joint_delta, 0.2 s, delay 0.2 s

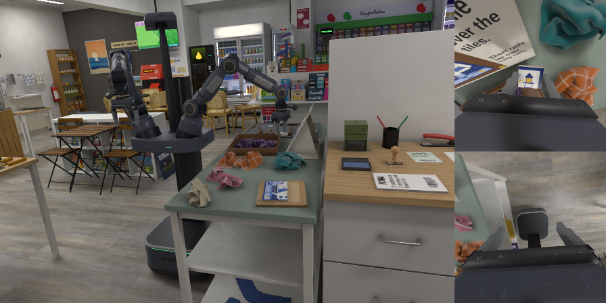R joints -46 35 -18 83 -7 74 33, 447 5 305, 0 0 -100, 0 -100 0, 110. L joints 81 26 -25 80 18 57 -46, 4 694 148, 0 0 -100, 89 -46 0, 49. Torso joints 558. Base. Camera 1740 979 576, -90 -32 -28, -31 95 -8

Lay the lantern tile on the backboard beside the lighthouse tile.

R499499500501500500500500 L501500500500500500499494 B629500499
